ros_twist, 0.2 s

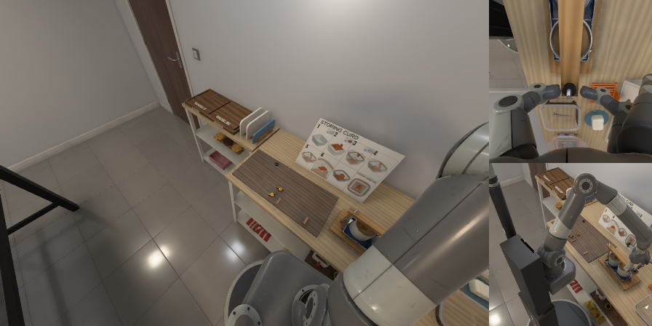R 440 -287 162, -2 0 -100, 98 -22 -2, 32, tips 0 -29 158, 30 125 157, 0 27 160, -30 124 157. Base. Camera 3 198 836, 51 34 -79, 55 -83 0

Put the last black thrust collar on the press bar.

twist: {linear: {x: 0.005, y: 0.003, z: 0.025}, angular: {x: 0.00, y: 0.00, z: 0.00}}
gripper: {position: 0.032}
thumb: {thumb_x: 0.000, thumb_y: -0.006, thumb_z: 0.000}
index: {index_x: 0.000, index_y: 0.000, index_z: 0.000}
middle: {middle_x: 0.000, middle_y: 0.000, middle_z: 0.000}
ring: {ring_x: 0.000, ring_y: 0.000, ring_z: 0.000}
cmd_vel: {linear: {x: 0.000, y: 0.000}, angular: {z: 0.00}}
